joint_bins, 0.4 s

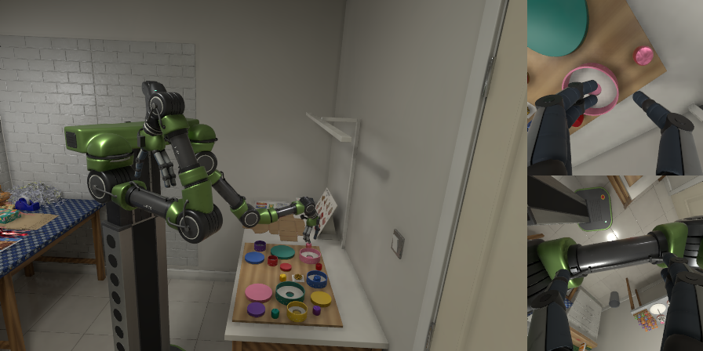R joints -3 76 129 -2 114 1, 271 -204 1460, 0 0 -100, 100 0 0, 126, tips 0 -75 146, 12 74 147, -12 74 147. L joints 54 32 67 -14 -63 -157, 439 757 909, 1 -1 -100, 26 97 -1, 50, tips 0 34 146, 12 -33 147, -12 -32 147. Torso joints 668. Base. Camera 1042 -834 1742, -49 83 -27, 85 52 4

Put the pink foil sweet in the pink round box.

129 128 128 128 128 128 255 128 128 128 128 128 128 128 128 128 140 142 89 133 155 120 101 128 128 128 128 128 128 128 128 128 128 128 128 128
